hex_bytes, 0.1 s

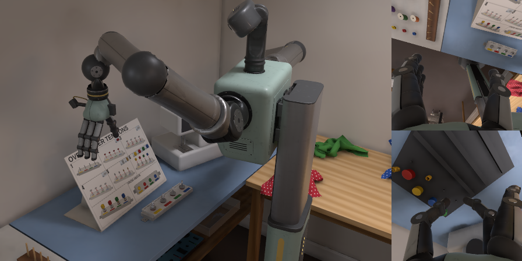R 284 939 2118, -1 100 -1, 27 -1 -96, 24, tips 0 -22 145, 23 96 135, 0 20 147, -23 103 129. L -270 618 1202, 0 100 0, 40 0 92, 126, tips 0 76 145, 23 -74 147, 0 -74 147, -23 -74 147. Base. Camera 1047, 1 43 90, 100 -2 0

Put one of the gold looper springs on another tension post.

86E712836800800800CE7800800800800800800800800800800800800800800800800800800000800800800800800800800800800800800800800800800
